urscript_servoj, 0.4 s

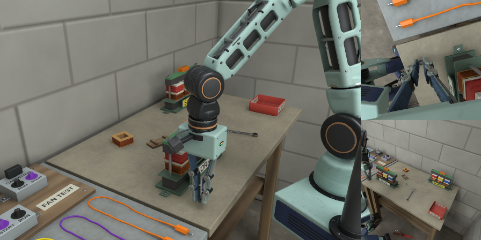R joints -2 16 65 128 -21 47 -33, 203 306 41, 0 0 -100, 91 41 0, 12. Torso joints 220. Base. Camera -319 717 530, 76 -51 -40, -56 -83 0
servoj([-0.0372, 0.2856, 1.1320, 2.2304, -0.3586, 0.8241, -0.5845])
rq_move(233)
set_torso([0.220])
set_base([0.000, 0.000, 0.0000])

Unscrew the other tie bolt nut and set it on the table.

servoj([-0.0997, 0.3326, 1.0756, 2.2584, -0.4390, 0.7651, -0.5124])
rq_move(255)
